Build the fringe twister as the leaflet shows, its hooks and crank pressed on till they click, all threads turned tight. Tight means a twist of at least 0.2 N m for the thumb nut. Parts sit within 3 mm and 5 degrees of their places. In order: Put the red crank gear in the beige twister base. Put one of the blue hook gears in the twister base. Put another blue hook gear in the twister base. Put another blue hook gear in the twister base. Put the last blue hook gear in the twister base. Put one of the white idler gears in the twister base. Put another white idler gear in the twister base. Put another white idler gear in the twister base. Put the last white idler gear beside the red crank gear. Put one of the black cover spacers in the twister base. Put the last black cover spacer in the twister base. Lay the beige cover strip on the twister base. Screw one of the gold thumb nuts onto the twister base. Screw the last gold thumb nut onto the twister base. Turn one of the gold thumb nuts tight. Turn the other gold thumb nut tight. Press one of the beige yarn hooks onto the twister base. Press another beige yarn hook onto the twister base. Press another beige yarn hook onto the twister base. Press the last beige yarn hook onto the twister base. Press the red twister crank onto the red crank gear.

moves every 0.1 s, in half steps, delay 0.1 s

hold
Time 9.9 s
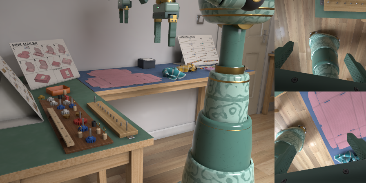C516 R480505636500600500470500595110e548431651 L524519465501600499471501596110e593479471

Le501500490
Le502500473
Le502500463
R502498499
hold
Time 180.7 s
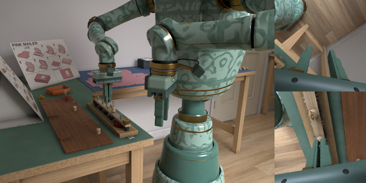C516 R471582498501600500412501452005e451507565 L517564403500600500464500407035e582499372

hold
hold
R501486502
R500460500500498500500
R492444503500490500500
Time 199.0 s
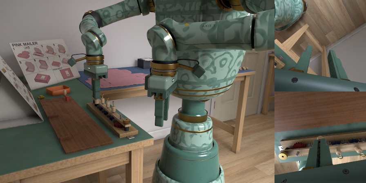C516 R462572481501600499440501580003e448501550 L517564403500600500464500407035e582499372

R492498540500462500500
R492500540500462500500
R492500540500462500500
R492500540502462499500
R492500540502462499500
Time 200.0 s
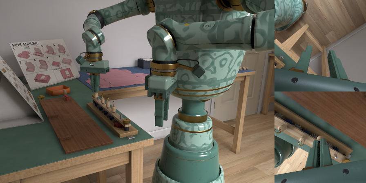C516 R458572502501600500403501523003e450499571 L517564403500600500464500407035e582499372

R492500540500462500500
R491500539500462500500
R491500539500462500500
R491500539502462499500
R492502540503462501500
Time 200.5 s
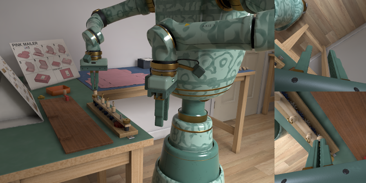C516 R456572512501600499401501488003e452498582 L517564403500600500464500407035e582499372

R492504540501460502500
R494510539500462500500
R494522535500466500500
R494530528500474500500
R496522517500486500500
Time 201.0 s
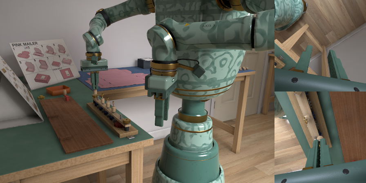C516 R454575522501600500410501456003e456497590 L517564403500600500464500407035e582499372

R499508506
hold
hold
R511502507500498500500
R520504513
R519504512
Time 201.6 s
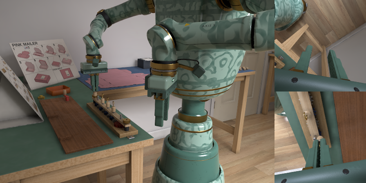C516 R454578523501600500412501452003e457498592 L517564403500600500464500407035e582499372

R508506505
R503510501
R500512500
R501512502
R501514502
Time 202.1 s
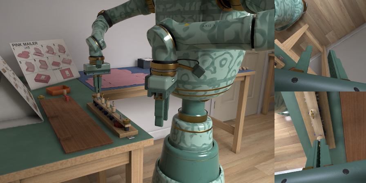C516 R457579525501600500412501452003e458498593 L517564403500600500464500407035e582499372

hold
hold
hold
R500506500
R500514500
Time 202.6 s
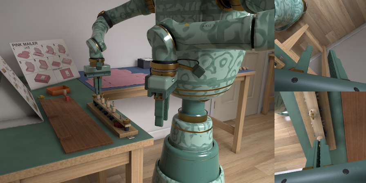C516 R457581525501600500412501452003e458499593 L517564403500600500464500407035e582499372

R500516500
R500520500
hold
hold
hold
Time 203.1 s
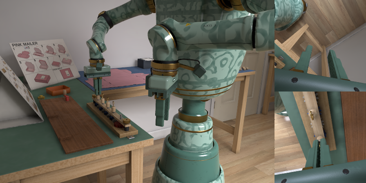C516 R457582525501600500412500452003e458500592 L518564403500600500464500407035e582499372

hold
R501510502
R501500502
R500496500
R500492500
R502492499
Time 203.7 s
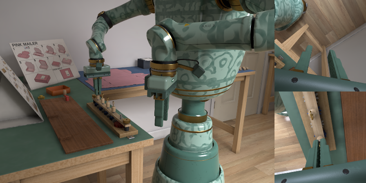C516 R457582525501600500412501452003e458500592 L517564403500600500464500407035e582499372

hold
hold
R502494499500500500529
hold
R501496502
hold
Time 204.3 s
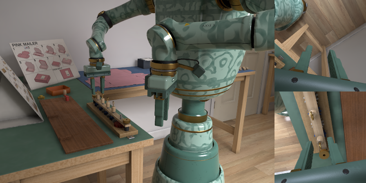C516 R457581525501600500412501452032e458499592 L517564403500600500464500407035e582499372

R499484503
R499458503
R482438509
R456432523
R428446539
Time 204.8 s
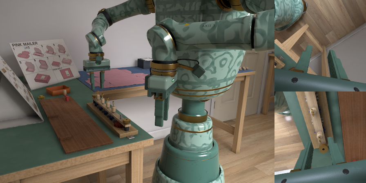C516 R455573526501600500412500452032e458496595 L517564403500600500464500407035e582499372

R408472549
R400492552
R397498554
R397502554
R399508554501502502500
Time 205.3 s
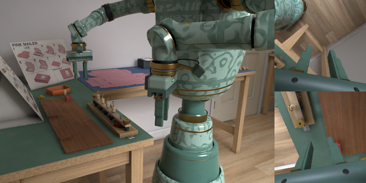C516 R432566538501600500412501452032e461489601 L517564403500600500464500407035e582499372

R416534544
R443570529
R470584517
R490572506
R500544500
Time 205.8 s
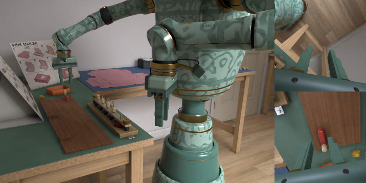C516 R414578548501600500412501453032e459495596 L517564403500600500464500407035e582499372

R502520499
hold
hold
hold
R503514501490500495500
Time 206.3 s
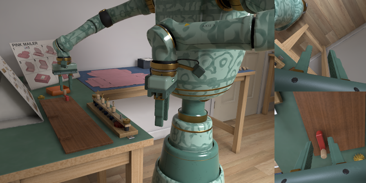C516 R414584548500600500412501453032e459497594 L517564403500600500464500407035e582499372

R503530501480500491500
R504544502480502491500
R503546501487502494500e501518490
R502542499
R499534498497500499500
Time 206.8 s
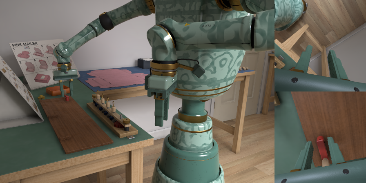C516 R414593548506599488412500453032e460501594 L517564403500600500464500407035e582499372

R501520502
hold
hold
hold
R500500500500500500468
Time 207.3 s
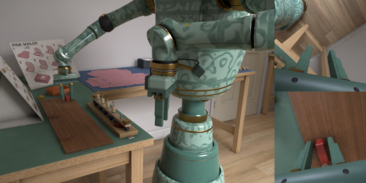C516 R414597548506599487411500453032e459503592 L517564403500600500464500407035e582499372

hold
hold
hold
R500496500
R501484502
R499470503
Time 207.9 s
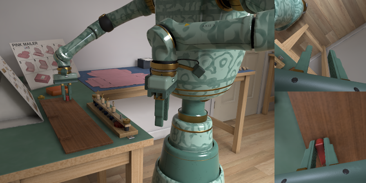C516 R414596548507599487411500453017e459503592 L517564403500600500464500407035e582499372

R499456503
R501444502
R506424494
R514408484500500500500
R535422461503500501500
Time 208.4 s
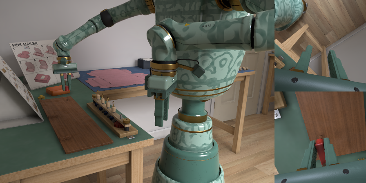C516 R415582548506599487411499454017e460497597 L517564403500600500464500407035e582499372

R556450439
R568478421503498501500
R572492416503498501500
R572500416504500500500e479510463
R573500418503500501500e476506458
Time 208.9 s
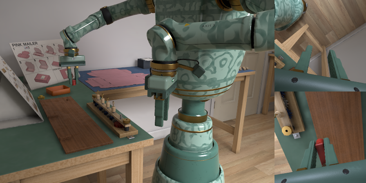C516 R430572530505599490412499453017e459494597 L517564403500600500464500407035e582499372

R572500416504500502500e475512450
R572500416
R572500416503498501500
R575500417503498501500
R573500418504500502500
